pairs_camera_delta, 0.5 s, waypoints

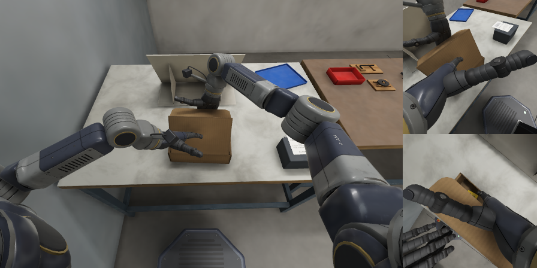R -3 -22 667, -14 99 2, -20 -5 98, 96, tips 122 1 31, 27 144 96, 4 153 102, -18 145 97, -40 123 85. L -49 84 555, 28 80 54, -46 60 -65, 96, tips 122 -2 32, 27 -143 97, 4 -154 102, -17 -149 93, -40 -123 85. Base. Head 0 55. Camera 1462, 0 -57 -82

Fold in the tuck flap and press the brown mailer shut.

R: position x=+1 y=+14 z=+3 rotation rx=+7.4 ry=+1.4 rz=+1.7 thumb thumb_x=+0 thumb_y=+0 thumb_z=+0 index index_x=+0 index_y=+0 index_z=+0 middle middle_x=+1 middle_y=+0 middle_z=+1 ring ring_x=+0 ring_y=+0 ring_z=-1 little little_x=+0 little_y=+0 little_z=+0 | L: position x=+1 y=-26 z=+10 rotation rx=+0.9 ry=+1.2 rz=-0.1 grip=-1 thumb thumb_x=+0 thumb_y=+2 thumb_z=-1 index index_x=+0 index_y=+0 index_z=-1 middle middle_x=+0 middle_y=+0 middle_z=+0 ring ring_x=+0 ring_y=+5 ring_z=+6 little little_x=-1 little_y=-2 little_z=-3 | base forward=+0 left=+0 turn_left=+0.0 | head pan=-0.1 tilt=+0.0
